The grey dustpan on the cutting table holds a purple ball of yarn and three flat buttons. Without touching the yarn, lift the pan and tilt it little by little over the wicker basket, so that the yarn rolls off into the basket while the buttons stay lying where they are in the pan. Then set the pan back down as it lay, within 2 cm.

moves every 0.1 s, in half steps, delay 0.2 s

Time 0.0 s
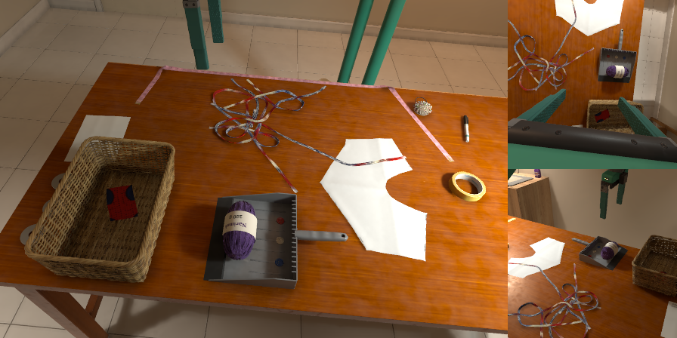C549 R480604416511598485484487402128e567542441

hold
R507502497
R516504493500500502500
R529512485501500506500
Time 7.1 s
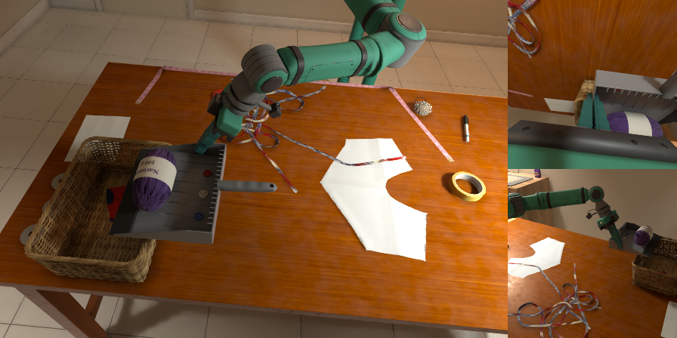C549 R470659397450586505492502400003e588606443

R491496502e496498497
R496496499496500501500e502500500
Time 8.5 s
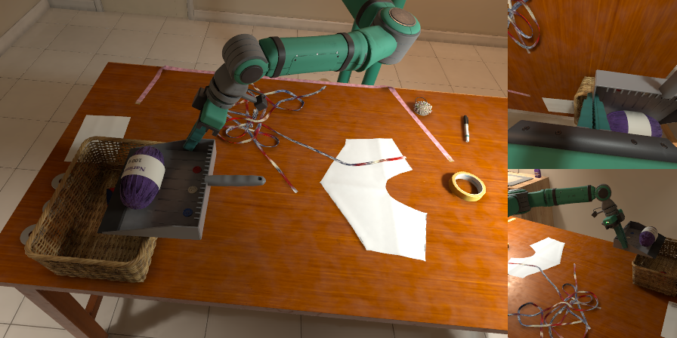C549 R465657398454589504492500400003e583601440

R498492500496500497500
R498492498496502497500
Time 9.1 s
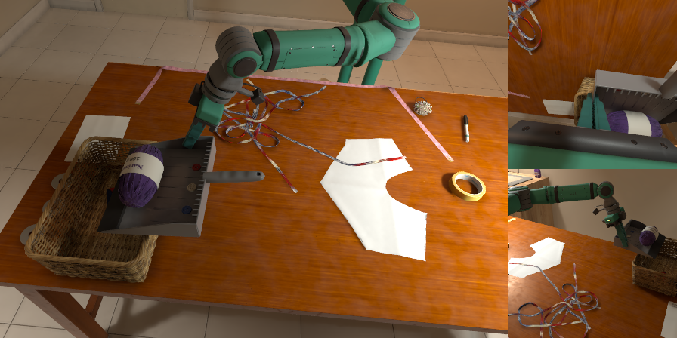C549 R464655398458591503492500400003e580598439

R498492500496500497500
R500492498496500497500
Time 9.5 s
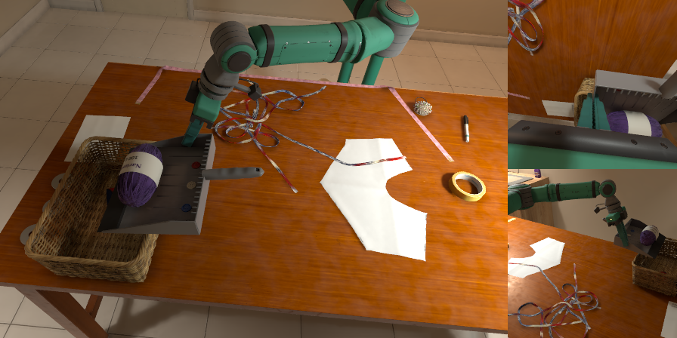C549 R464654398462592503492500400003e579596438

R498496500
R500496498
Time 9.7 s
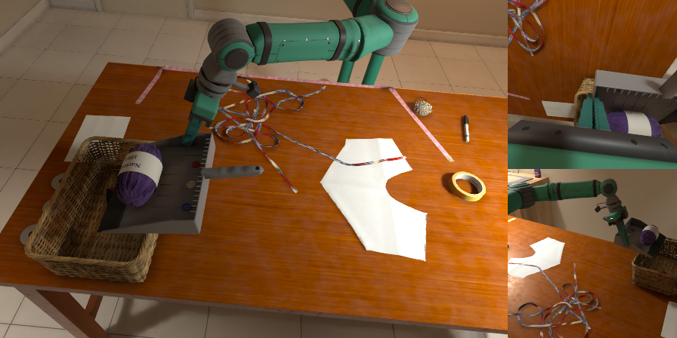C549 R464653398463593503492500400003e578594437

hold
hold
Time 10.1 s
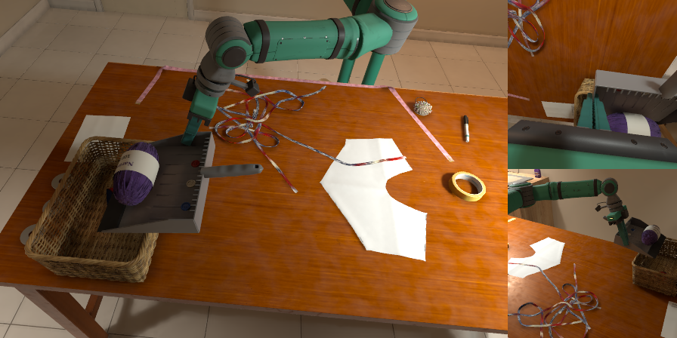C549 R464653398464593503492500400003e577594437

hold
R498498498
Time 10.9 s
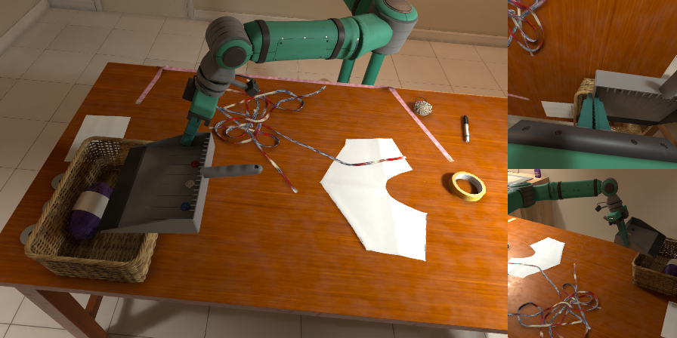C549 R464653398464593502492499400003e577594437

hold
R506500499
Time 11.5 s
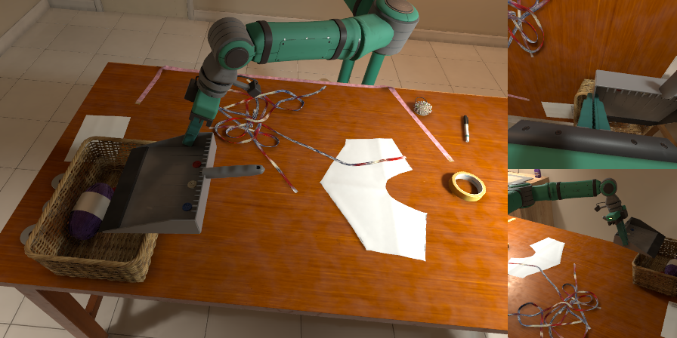C549 R465653398463593503492500400003e579595438

R567512490498500510500e562526530
R579516488500500510500e570532537
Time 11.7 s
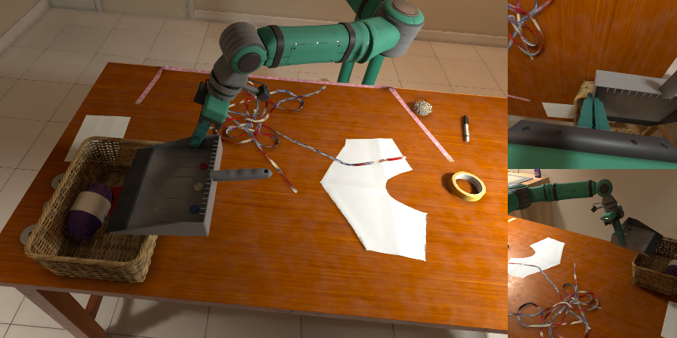C549 R470654397461592503492500400003e584596440

R590520486500500510500e572534542
R592524484498498510500e567532545
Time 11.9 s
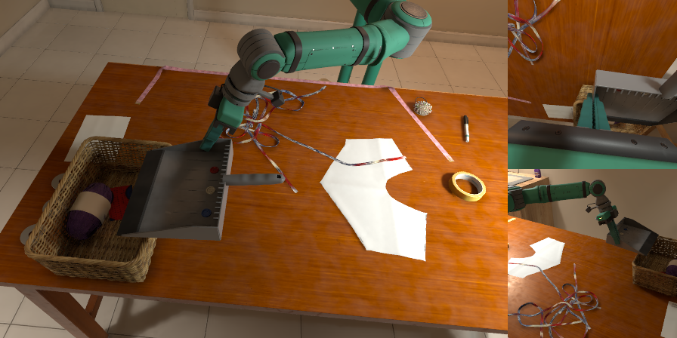C549 R477655396457590503492499400003e591599443

R592526484499498508500
R590534486
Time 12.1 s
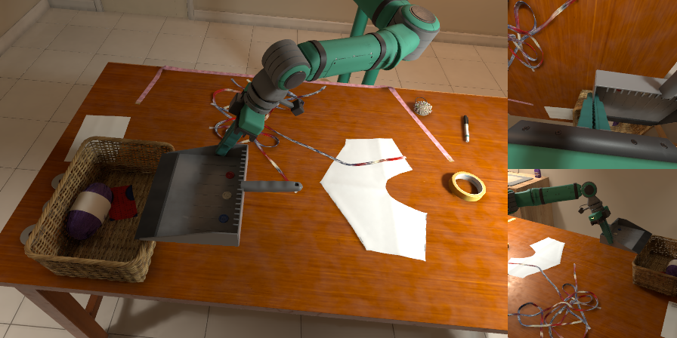C549 R487658394454589504491500400003e599603447

R588544486
R576558487498500500500e530530534
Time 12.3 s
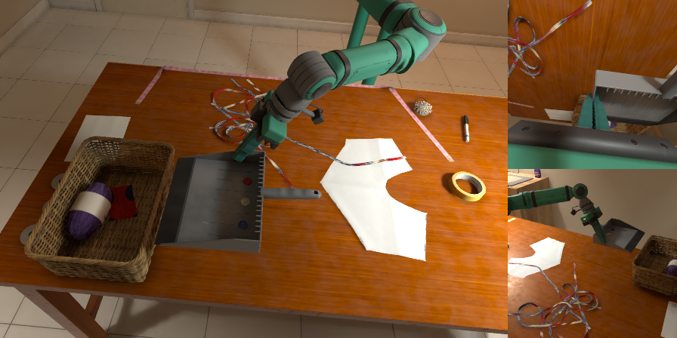C549 R497661392451587504492500400003e606607453

R563570489e521532530
R544580492e510538524
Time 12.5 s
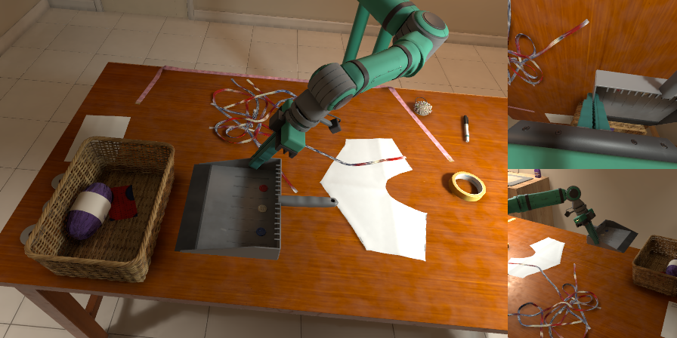C549 R507666391450587504492500400003e610611457

R529582495e501540518
R514574499e496538513
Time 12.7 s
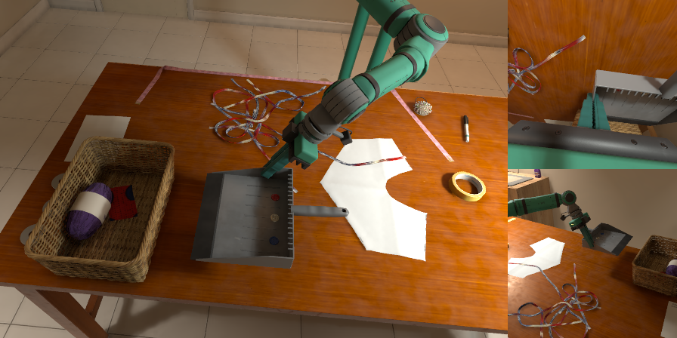C549 R514674390450587504492500400003e613614460

R509562498e494532511
R504548499e493524507
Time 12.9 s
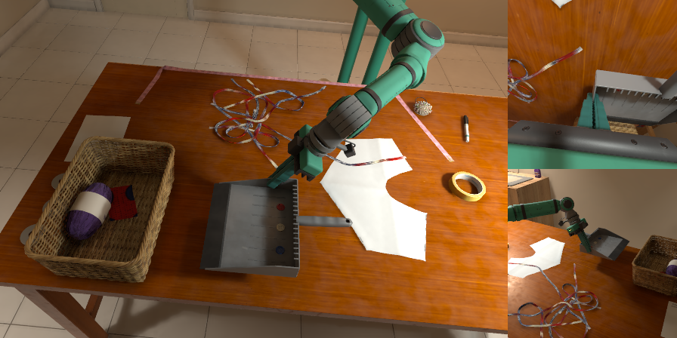C549 R517683389450587504492500400003e613619462

R502536500e495518505
R500524498e495512503
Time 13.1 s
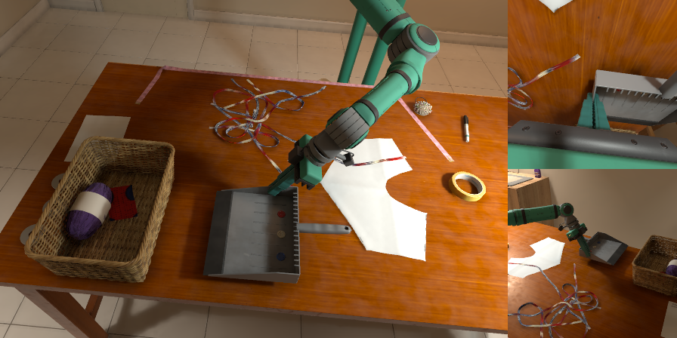C549 R518690389450587504492500400003e612623464

R498516498e496510501
R500508500e500506502
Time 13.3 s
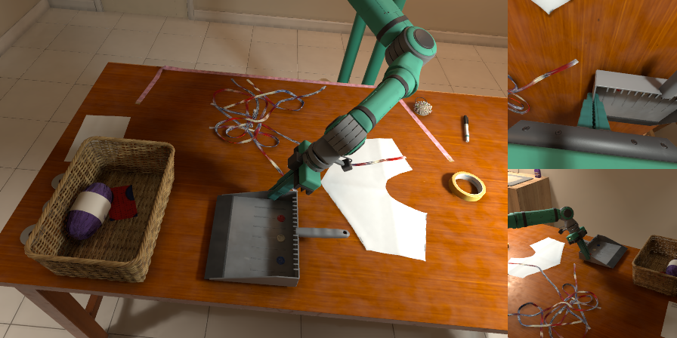C549 R519695389451587504492500400003e611625464

Re502502502
hold
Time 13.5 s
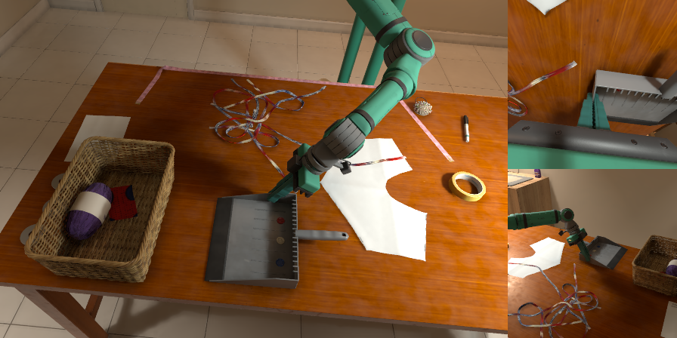C549 R519697389451587504492500400003e610626464

hold
R498500500500500502534
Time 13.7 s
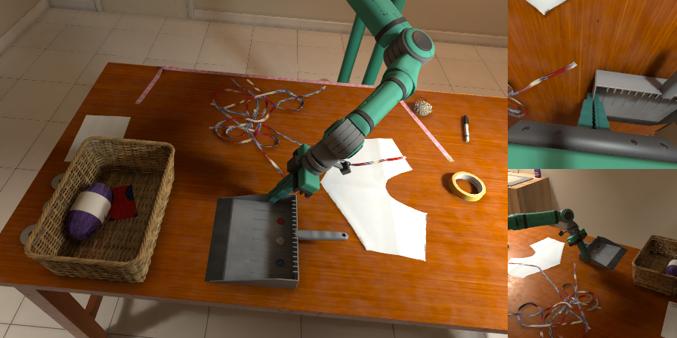C549 R519697389451587504492500400003e611626464

hold
hold
hold
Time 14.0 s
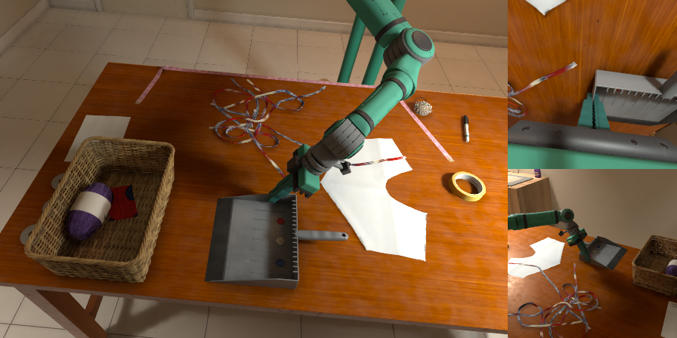C549 R519697389451587504492500400008e610626464

R504494501
R508486499
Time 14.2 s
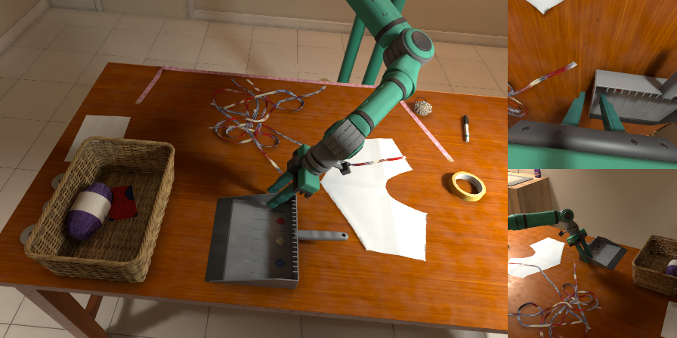C549 R518697389450587504492500400037e611626464

R516470499
R525454498
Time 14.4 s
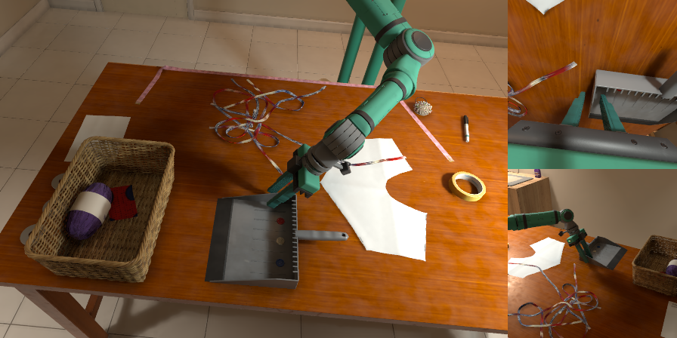C549 R519697389450587504492500400037e611626465

R529438497e524464500
R533424498e526454501
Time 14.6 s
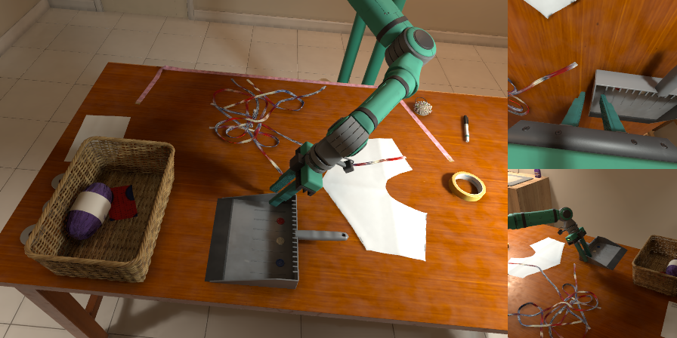C549 R520694389450587504492500400037e612625465

R533414496502500500508e524454500
R529412497e520454500
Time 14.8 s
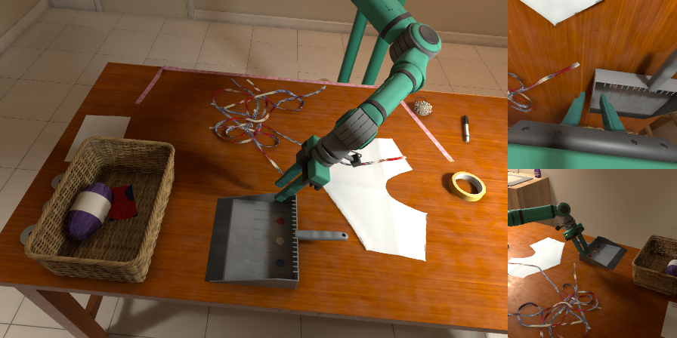C549 R524687389450587503492499400037e615621465

R523416498500500500519e518456499
R518426499e514462499
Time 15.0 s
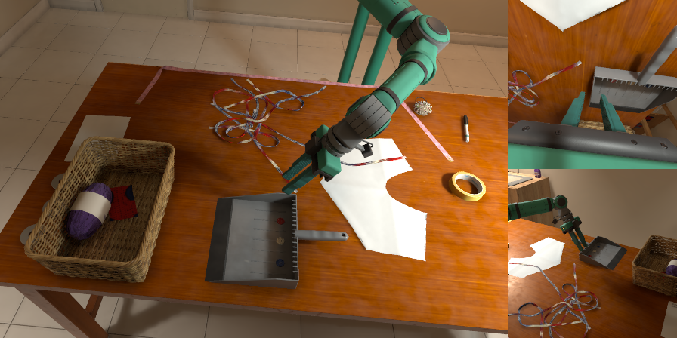C549 R528678388450587504492500400045e618616466

R512442500e509470498
R506462499e505478497
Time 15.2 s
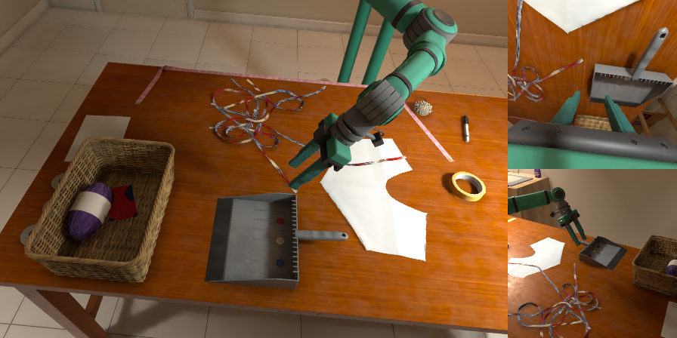C549 R530668388450587503492499400064e620611466

R502478500
hold
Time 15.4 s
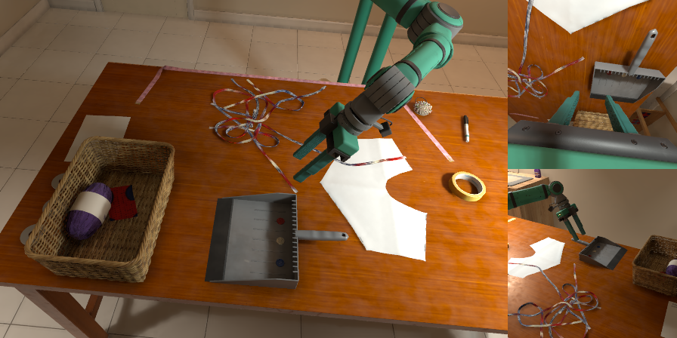C549 R532661388450587503492499400064e621607466

R500498500500502500503
hold
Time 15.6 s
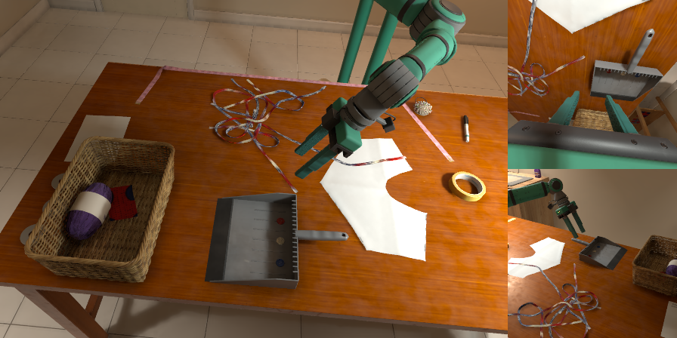C549 R532659388450587503492500400064e622606465

hold
hold
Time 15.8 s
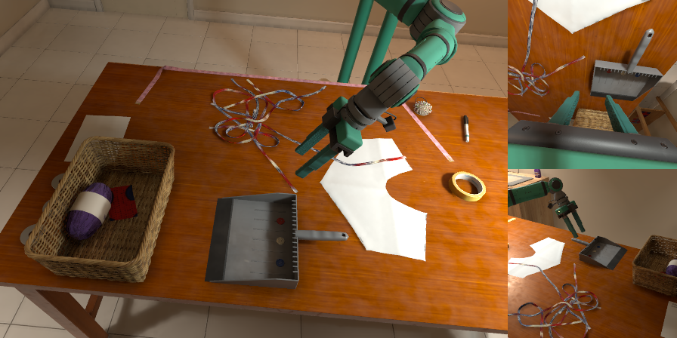C549 R532658388450587504492500400067e622606465

hold
hold
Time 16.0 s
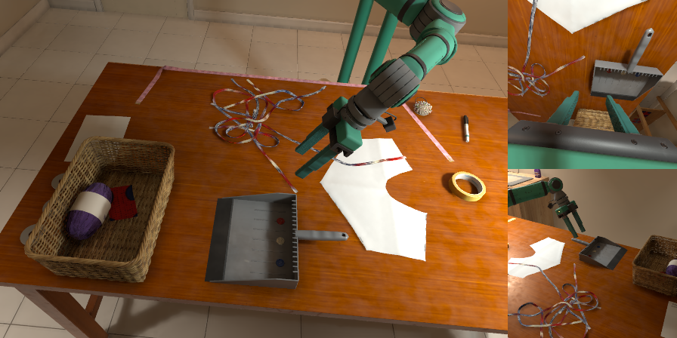C549 R532658388450587504491500400067e622605465

hold
hold
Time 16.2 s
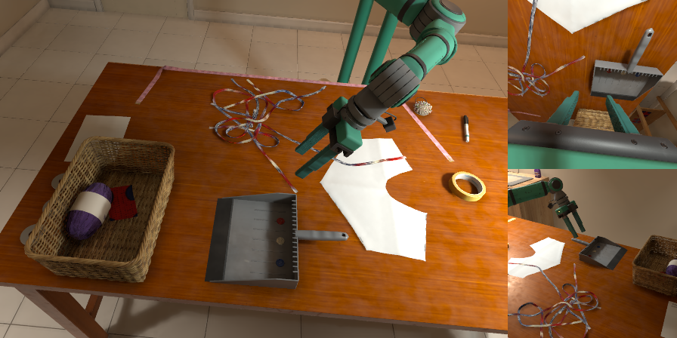C549 R532658388450587504491500400067e622605465

hold
hold
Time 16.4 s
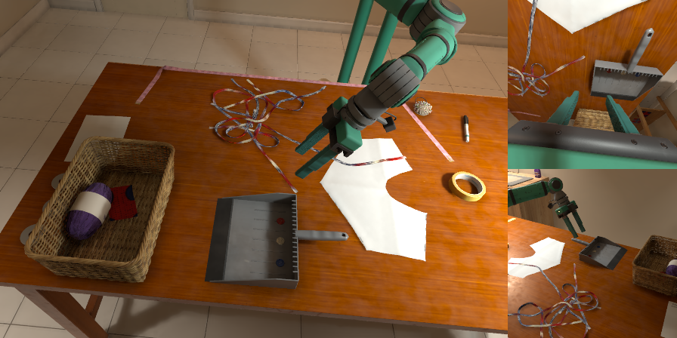C549 R532658388450587504492500400067e622606465

hold
hold
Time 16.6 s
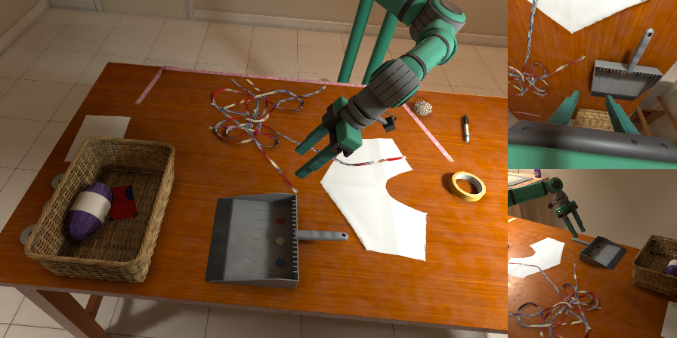C549 R532658388450587504492500400067e622606465

done
